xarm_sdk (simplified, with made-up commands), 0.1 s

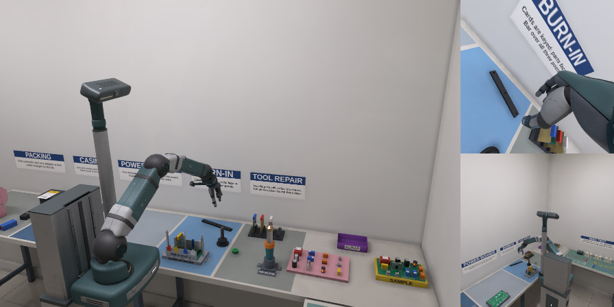R 188 704 182, 16 0 -99, -2 100 -1, 34, tips 15 13 125, 15 81 125, 6 44 74. Base. Camera 812 -877 969, -31 90 -29, 95 32 -3
arm.set_servo_cartesian([187.8, 703.6, 182.2, -179.7, 9.2, -178.7])
arm.set_gripper_position(303)
arm.move_thumb(15.2, 13.0, 124.5)
arm.move_index(14.8, 80.9, 125.4)
arm.move_middle(6.3, 43.5, 73.8)
base.move(0.0, 0.0, 0.0)

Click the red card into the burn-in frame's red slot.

arm.set_servo_cartesian([187.6, 703.5, 182.1, -179.8, 9.1, -178.7])
arm.set_gripper_position(306)
arm.move_thumb(15.2, 12.6, 124.5)
arm.move_index(14.8, 81.3, 125.4)
arm.move_middle(6.3, 43.6, 73.9)
base.move(2.3, 0.0, 0.0)
